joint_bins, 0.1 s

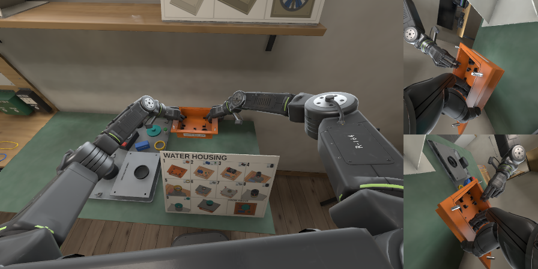R joints 82 28 -114 62 132 -29 -80, 642 -122 976, 30 -4 -95, 14 99 0, 22, tips 13 25 104, 20 59 105, 4 60 105, -9 35 47, -18 35 43. L joints 56 18 -55 50 88 -53 -99, 670 77 974, 50 -8 -86, 15 99 -1, 21, tips 13 -23 104, 19 -57 105, 4 -57 105, -9 -35 47, -18 -35 43. Torso joints 873. Base. Head -5 52. Camera 133 -7 1535, 61 -5 -79, -9 -100 0

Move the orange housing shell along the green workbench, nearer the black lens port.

128 128 128 128 128 128 128 24 128 128 128 128 128 128 128 128 128 128 128 128 128 128 128 128 128 128 128 128 128 128 20 128 128 128 128 128 128 128 128 128 128 128 128 128 128 128 128 128 128 128 128 128
